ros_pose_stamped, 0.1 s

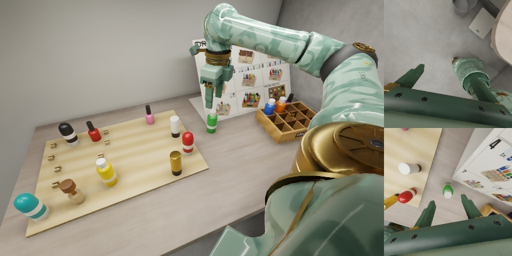R 408 -493 969, -1 0 -100, 14 -99 0, 61. L 363 317 997, 0 1 -100, -18 -98 -1, 110. Base. Head -52 42. Camera 159 -65 1285, 46 -58 -67, -78 -62 0
right_pose: {position: {x: 0.4083, y: -0.4926, z: 0.9686}, orientation: {x: 0.997, y: 0.072, z: -0.005, w: 0.001}}
right_gripper: {position: 0.0613}
left_pose: {position: {x: 0.3627, y: 0.3175, z: 0.9967}, orientation: {x: -0.996, y: 0.090, z: -0.001, w: 0.004}}
left_gripper: {position: 0.1100}
base: {forward: 0.0000, left: 0.0000, turn_left: 0.000}
head: {pan: -0.899, tilt: 0.733}

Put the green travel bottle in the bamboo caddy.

right_pose: {position: {x: 0.4082, y: -0.4919, z: 0.9554}, orientation: {x: 0.997, y: 0.072, z: -0.002, w: 0.000}}
